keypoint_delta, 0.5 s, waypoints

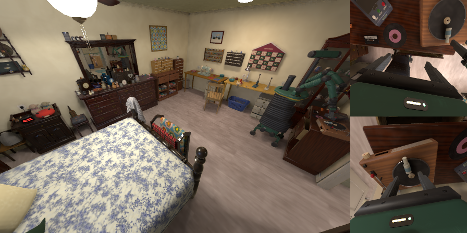R 2339 990 1425, 34 91 -22, 56 0 83, 61. L 2453 869 1645, 0 100 0, -78 0 -62, 110. Base. Camera 1204, 0 58 81, 100 -1 0

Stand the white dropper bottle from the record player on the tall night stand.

R516543488509496495507496496 L500500500
